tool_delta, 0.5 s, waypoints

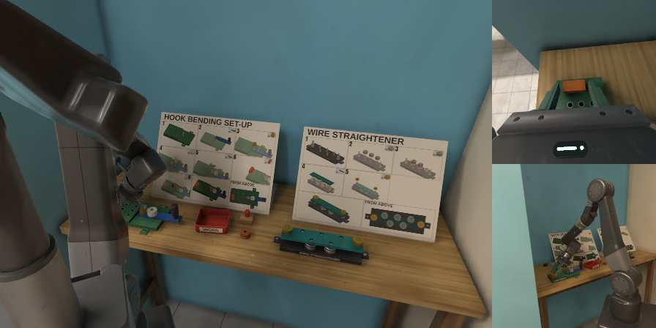R -420 611 807, -69 71 17, 24 0 97, 54. Base. Camera 659, 1 50 87, 100 -1 0

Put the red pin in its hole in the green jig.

R487508416489477522490 B500500500
